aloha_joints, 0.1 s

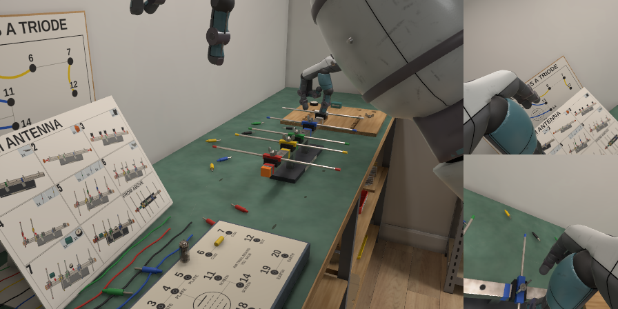R joints 71 52 -62 125 32 -95 81, 639 -209 156, 1 0 -100, 93 -35 1, 29, tips 22 24 153, 22 91 155, 9 55 93. L joints 34 58 28 114 69 -78 1, 626 549 452, 42 -7 -91, -89 16 -42, 119, tips 21 14 152, 30 -130 154, 6 -130 154. Torso joints 510. Base. Camera 286 1055 498, 42 -83 -37, -89 -45 0
[0.585, 1.009, 0.486, 1.997, 1.205, -1.361, 0.013, 1.00, 0.021, 0.014, 0.152, 0.030, -0.130, 0.154, 0.006, -0.130, 0.154, 1.234, 0.914, -1.081, 2.180, 0.560, -1.662, 1.413, 0.24, 0.022, 0.024, 0.153, 0.022, 0.091, 0.155, 0.009, 0.055, 0.093, 0.510, 0.000, 0.000, 0.000]

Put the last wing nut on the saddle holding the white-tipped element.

[0.584, 1.008, 0.486, 1.999, 1.204, -1.362, 0.013, 1.00, 0.021, 0.013, 0.152, 0.030, -0.130, 0.154, 0.006, -0.130, 0.154, 1.213, 1.060, -1.065, 2.210, 0.617, -1.511, 1.335, 0.22, 0.021, 0.026, 0.153, 0.022, 0.090, 0.155, 0.009, 0.055, 0.092, 0.510, 0.000, 0.000, 0.000]
